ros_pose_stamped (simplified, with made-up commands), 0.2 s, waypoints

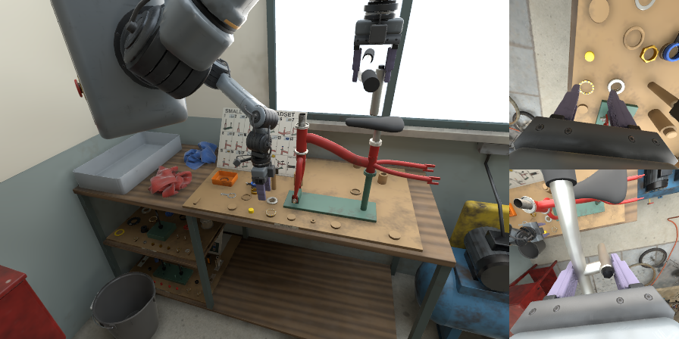R 515 -240 540, 0 0 -100, 64 -77 1, 61. L 365 35 100, 4 -4 -100, 77 64 0, 52. Base. Camera -79 -694 698, 42 75 -50, 85 -52 -6
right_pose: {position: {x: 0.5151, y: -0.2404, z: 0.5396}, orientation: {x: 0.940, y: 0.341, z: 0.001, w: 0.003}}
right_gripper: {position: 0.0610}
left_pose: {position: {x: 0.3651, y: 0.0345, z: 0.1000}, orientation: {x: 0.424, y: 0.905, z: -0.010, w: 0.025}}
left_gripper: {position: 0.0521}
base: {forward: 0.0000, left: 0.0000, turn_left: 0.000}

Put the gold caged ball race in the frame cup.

right_pose: {position: {x: 0.5154, y: -0.2395, z: 0.5407}, orientation: {x: 0.941, y: 0.340, z: 0.000, w: 0.000}}
right_gripper: {position: 0.0510}
left_pose: {position: {x: 0.3681, y: 0.0047, z: 0.0540}, orientation: {x: 0.424, y: 0.906, z: 0.000, w: 0.004}}
base: {forward: 0.0001, left: 0.0002, turn_left: 0.000}
